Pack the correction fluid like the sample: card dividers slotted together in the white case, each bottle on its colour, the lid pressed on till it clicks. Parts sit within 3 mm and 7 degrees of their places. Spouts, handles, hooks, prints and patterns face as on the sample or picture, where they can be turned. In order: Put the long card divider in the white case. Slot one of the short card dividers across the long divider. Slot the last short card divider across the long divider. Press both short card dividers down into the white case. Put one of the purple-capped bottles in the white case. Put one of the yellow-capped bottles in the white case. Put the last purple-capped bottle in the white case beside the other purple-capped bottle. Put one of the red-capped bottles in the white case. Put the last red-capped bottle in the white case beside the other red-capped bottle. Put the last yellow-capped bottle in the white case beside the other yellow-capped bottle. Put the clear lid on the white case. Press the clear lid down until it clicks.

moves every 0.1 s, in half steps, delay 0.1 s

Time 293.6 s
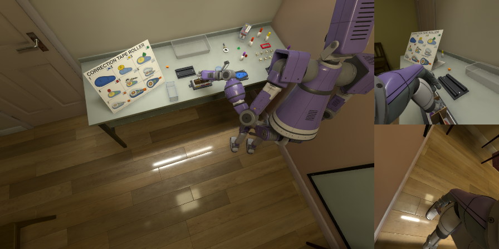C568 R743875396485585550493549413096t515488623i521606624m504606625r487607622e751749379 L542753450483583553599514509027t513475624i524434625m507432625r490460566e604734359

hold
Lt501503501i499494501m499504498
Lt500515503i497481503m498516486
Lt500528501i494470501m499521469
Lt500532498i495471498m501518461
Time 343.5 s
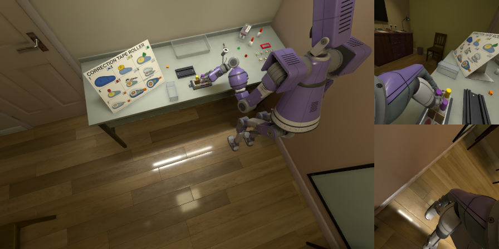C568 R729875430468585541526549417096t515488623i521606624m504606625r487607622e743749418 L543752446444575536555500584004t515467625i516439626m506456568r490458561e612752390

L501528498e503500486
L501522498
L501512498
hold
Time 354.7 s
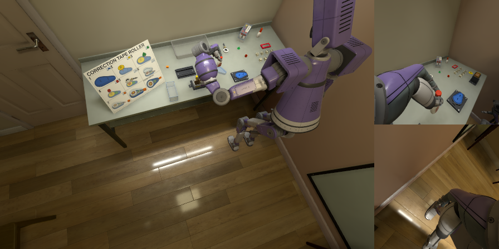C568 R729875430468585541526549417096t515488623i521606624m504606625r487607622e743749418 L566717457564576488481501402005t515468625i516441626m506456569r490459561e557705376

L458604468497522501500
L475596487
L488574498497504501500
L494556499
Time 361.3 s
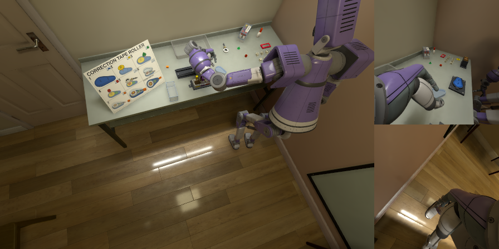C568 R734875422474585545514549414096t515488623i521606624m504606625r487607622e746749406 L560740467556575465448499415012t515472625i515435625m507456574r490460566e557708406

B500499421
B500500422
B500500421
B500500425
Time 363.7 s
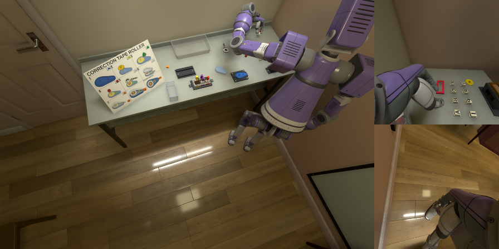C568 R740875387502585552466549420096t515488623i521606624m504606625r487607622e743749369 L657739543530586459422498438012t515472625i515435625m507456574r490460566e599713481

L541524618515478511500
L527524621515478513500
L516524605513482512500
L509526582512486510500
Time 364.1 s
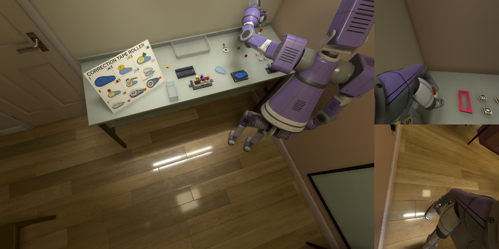C568 R740875387502585552466549420096t515488623i521606624m504606625r487607622e743749369 L666743565529591471431499428012t515472625i515435625m507456574r490460566e618708494

L508532547508490507500
L511536522505494505500
L507530505
L504518501
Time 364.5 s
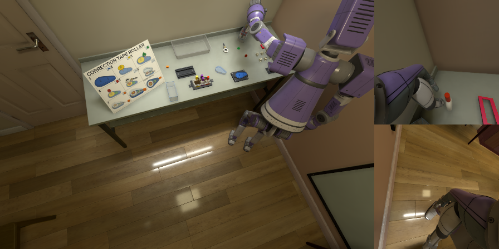C568 R740875387502585552466549420096t515488623i521606624m504606625r487607622e743749369 L669750580526594479438499422012t515472625i515435625m507456574r490460566e630701500

L502508498
hold
hold
hold
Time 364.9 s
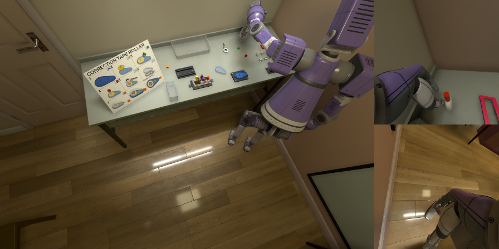C568 R740875387502585552466549420096t515488623i521606624m504606625r487607622e743749369 L670752579525595480438500421012t515472625i515435625m507456574r490460566e630703499

L507512494t500503499i500497500
L516524488t500504499i500496500
L519530486500502500500t500503500
L518526488
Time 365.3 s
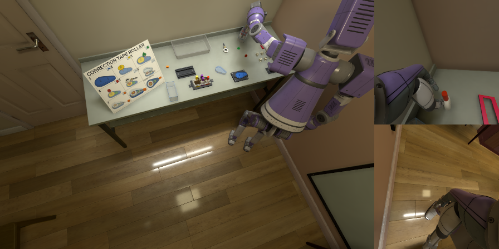C568 R740875387502585552466549420096t515488623i521606624m504606625r487607622e743749369 L671755578525595480438500421015t515474624i516432625m507456574r490460566e630705498

L512518491
L507510494
L502504498
hold
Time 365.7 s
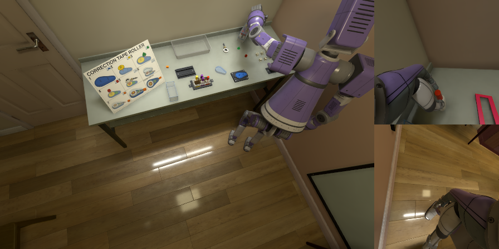C568 R740875387502585552466549420096t515488623i521606624m504606625r487607622e743749369 L674759576525595480438500422017t515475625i516431625m507456574r490460566e630708497

hold
hold
Lt500493500i500503501
hold
L500502500t500494500i500505500
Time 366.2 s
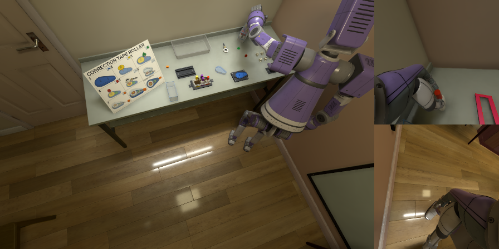C568 R740875387502585552466549420096t515488623i521606624m504606625r487607622e743749369 L674759576525595480438500422013t515472625i516432626m507456574r490460566e630708497

Lt500495500i500507500
Lt500495500i500507500
Lt499495500i500507500
Lt500497499i501504499
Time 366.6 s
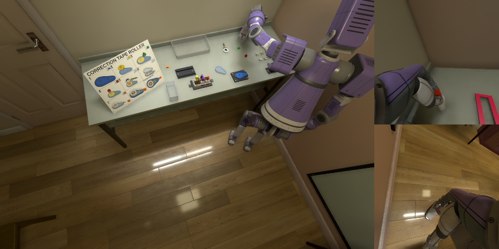C568 R740875387502585552466549420096t515488623i521606624m504606625r487607622e743749369 L674759576525595480438500422005t515467625i515438626m507456574r490460566e630708497

L500500500t500495498i501506498m500501498r500500498
Lt501495498m500500497r500500497
Lm500500497
Li501504498m500500497r500500497
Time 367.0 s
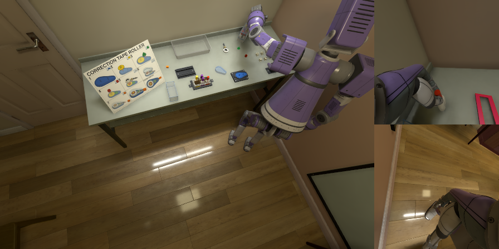C568 R740875387502585552466549420096t515488623i521606624m504606625r487607622e743749369 L674759576525595480438500422004t515467625i516439626m507456572r490459564e630708497

hold
hold
L500482500
L500462500
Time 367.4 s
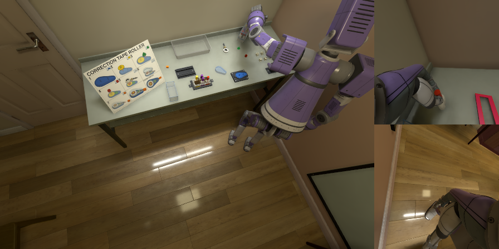C568 R740875387502585552466549420096t515488623i521606624m504606625r487607622e743749369 L674759576525595480438500422004t515467625i516439625m507456570r490459561e630708497

L500438498
L504422491500496500500
L511414473500486500500e446506487
L518418451500478500500
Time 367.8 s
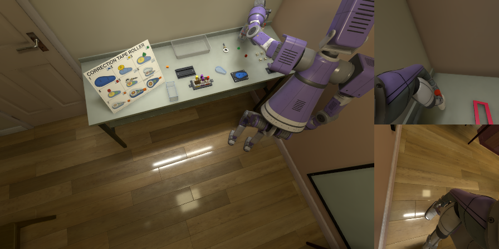C568 R740875387502585552466549420096t515488623i521606624m504606625r487607622e743749369 L674747576525595480439500421004t515467625i516439625m507456570r490460561e626707497

L526434429498470498500
L533452413500460498500
L540472398500452498500
L546482386500448498500
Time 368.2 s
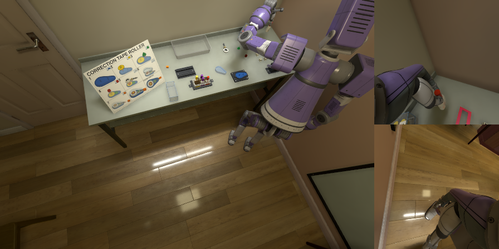C568 R740875387502585552466549420096t515488623i521606624m504606625r487607622e743749369 L679733562529595487458500409004t515467625i516439625m507456570r490460561e612712490

L549486382498446498500
L550488379498444498500
L552486379498442498500
L550486385500444500500
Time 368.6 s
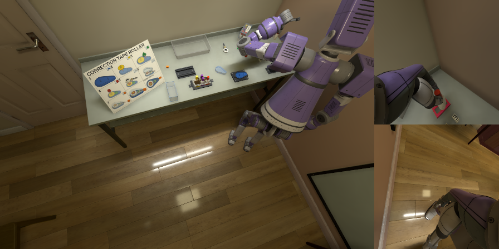C568 R740875387502585552466549420096t515488623i521606624m504606625r487607622e743749369 L689730538532595499496500400004t515467625i516439625m507456569r490460561e611719485

L544486399500454500500e578506520
L532490428498468500500e532448546
L515496464498482500500e497422552
L501500487e492448530
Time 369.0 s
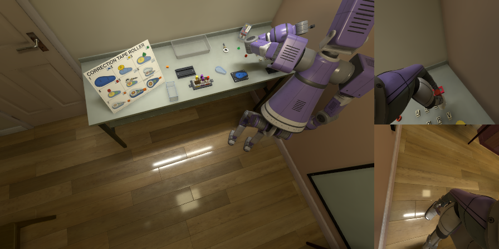C568 R741875387502585552466549420096t515488623i521606624m504606625r487607622e743749369 L698727517532594511531501405004t515467625i516439625m507456569r490460561e623719489

Le498480511
hold
L500500502498500500500
L500500502 B500500501
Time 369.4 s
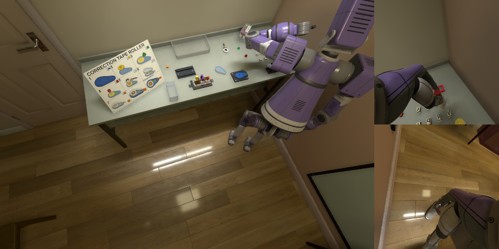C568 R740875387502585552466549420096t515488623i521606624m504606625r487607622e743749369 L698727516531594510532500405004t515467625i516439625m507456569r490460561e622713493

B498500506
B496499515
B493499525
B490498534
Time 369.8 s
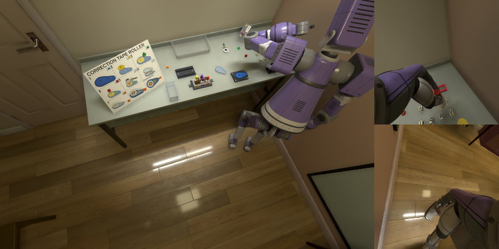C568 R740875388500585552468549419096t515488623i521606624m504606625r487607622e743749370 L694728516531594511535499406004t515467625i516439625m507456569r490460561e620713491

B488498543
B486498550
B484497558
B482496564
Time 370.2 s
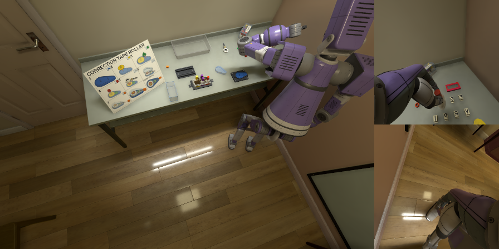C568 R739875391493585551479549416096t515488623i521606624m504606625r487607622e745749373 L677727512529594515547499412004t515467625i516439625m507456569r490460561e608713479

B480496571
B479496576
B478496578
L500500500500500502500 B477495581
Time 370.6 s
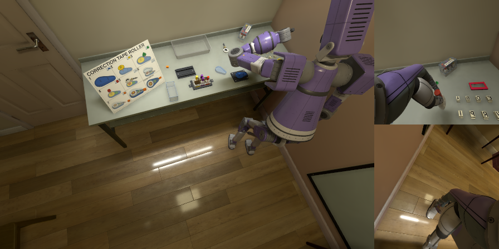C568 R737875396483585549497549413096t515488623i521606624m504606625r487607622e746749379 L650727500526594521565499424004t515467625i516439625m507456569r490460561e591713455

B477495583
B477495584
B477495584
B478495581
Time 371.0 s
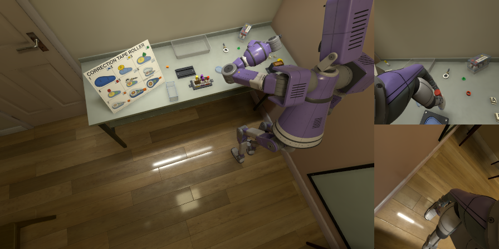C568 R734875400473585544516549414096t515488623i521606624m504606625r487607622e746749386 L626727483520595525579500439004t515467625i516439625m507456569r490460561e577713422

B478495578
B479496576
B480496573
B481497567
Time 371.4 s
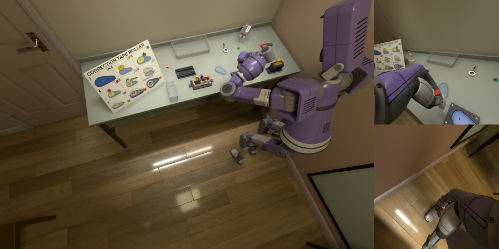C568 R729875404462585536538549421096t515488623i521606624m504606625r487607622e744749393 L604727456513595530592500462004t515467625i516439625m507456569r490460561e572713389

B483497558
B485497552
B488497546
B490498537
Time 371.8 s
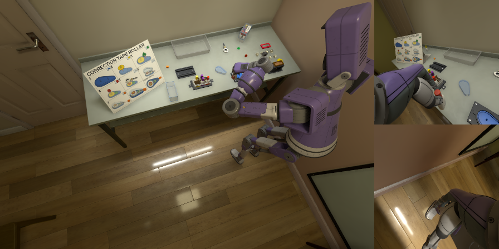C568 R725875405457585529550549429096t515488623i521606624m504606625r487607622e742749397 L593727436507595532598500478004t515467625i516439625m507456569r490460561e573713362

B493499527
B495500518
B498500509
hold
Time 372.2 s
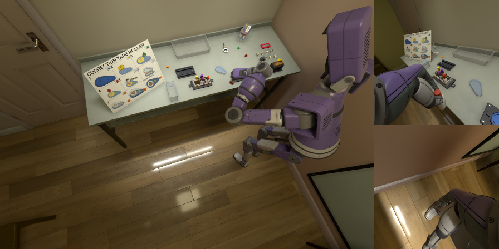C568 R723875406455585525555549433096t515488623i521606624m504606625r487607622e741749400 L589727427505595532599500485004t515467625i516439625m507456569r490460561e575713350

hold
hold
hold
L488502510500494500500
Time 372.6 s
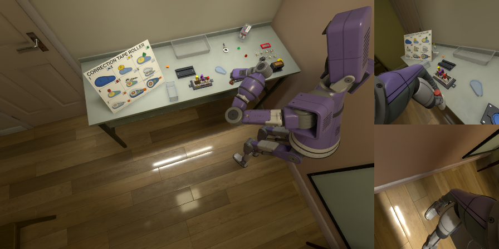C568 R723875406455585525555549433096t515488623i521606624m504606625r487607622e740749400 L589727427505595532599500485004t515467625i516439625m507456569r490460561e575713350

L472504526500486500500
L454508542500478500500
L440510554500470500500
L426512568501456502500e517488566
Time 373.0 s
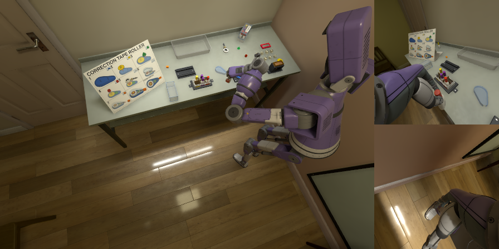C568 R723875406455585525555549433096t515488623i521606624m504606625r487607622e740749400 L583728432502595532600499495004t515467625i516439625m507456569r490460561e576713353

L415514576501444502500e525480585
L417514578501436502500e535476598
L425512569501436502500e545470600
L437514559501438502500e550464596
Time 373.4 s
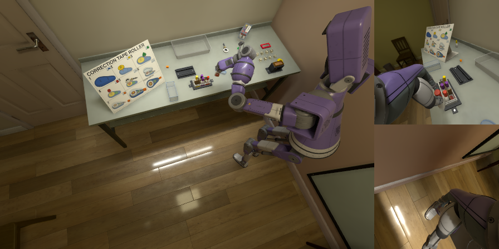C568 R723875406455585525556549433096t515488623i521606624m504606625r487607622e741749400 L564732449489595530593499537004t515467625i516439625m507456569r490460561e581709370

L447516548501444502500
L457532532500452503500
L468548518503466503500
L478556505501480502500
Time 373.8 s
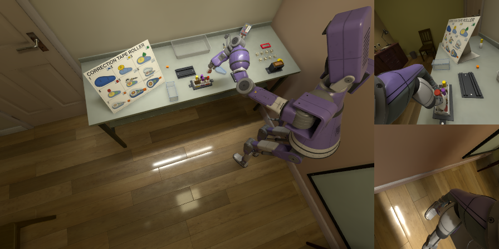C568 R723875406455585525555549433096t515488623i521606624m504606625r487607622e741749400 L554737457479595523573500569004t515467625i516439625m507456569r490460561e592701389

L487550497501490502500
L496536495
L499522496
L499510498
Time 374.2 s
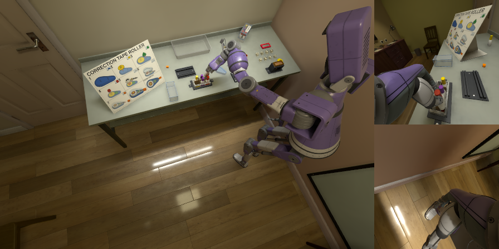C568 R723875406455585525555549433096t515488623i521606624m504606625r487607622e741749400 L551746457476595522568500573004t515467625i516439625m507456569r490460561e597702392

hold
hold
L500500497
L498502494499500498500
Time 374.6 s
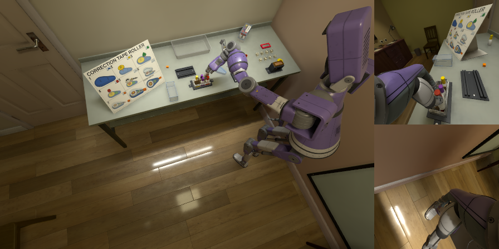C568 R723875406455585525555549433096t515488623i521606624m504606625r487607622e741749400 L551747457476595522568500573004t515467625i516439625m507456569r490460561e597703392

L497506490
L496508488499500498500
L496508488497500497500
L497504493
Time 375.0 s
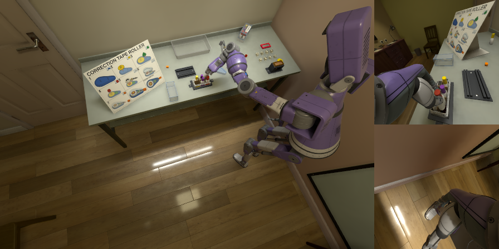C568 R723875406455585525555549433096t515488623i521606624m504606625r487607622e741749400 L550749455477595521568500573004t515467625i516439625m507456569r490460561e596704390

L499502496
L500504497
hold
L500506500
